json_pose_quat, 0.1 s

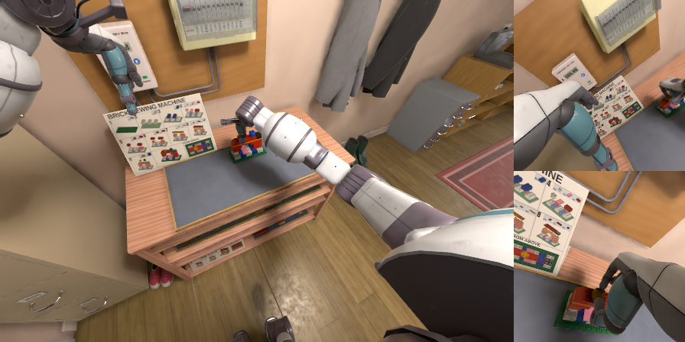R 823 -181 897, 3 5 -100, 99 -16 2, 12, tips 25 35 133, 26 80 135, 9 55 79. L 688 129 1249, 0 0 -100, -100 0 0, 119, tips 22 14 152, 30 -130 154, 6 -130 154. Camera 150 -25 1497, 59 -21 -78, -33 -94 0
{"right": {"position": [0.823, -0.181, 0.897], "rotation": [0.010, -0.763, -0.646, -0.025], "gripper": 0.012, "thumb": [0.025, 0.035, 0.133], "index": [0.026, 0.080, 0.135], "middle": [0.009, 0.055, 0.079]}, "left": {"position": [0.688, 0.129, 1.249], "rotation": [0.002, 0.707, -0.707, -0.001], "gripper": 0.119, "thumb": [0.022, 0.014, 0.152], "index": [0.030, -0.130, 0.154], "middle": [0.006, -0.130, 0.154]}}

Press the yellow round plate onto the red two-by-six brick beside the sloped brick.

{"right": {"position": [0.823, -0.180, 0.894], "rotation": [0.011, -0.762, -0.646, -0.027], "gripper": 0.000, "thumb": [0.025, 0.043, 0.130], "index": [0.027, 0.073, 0.132]}}
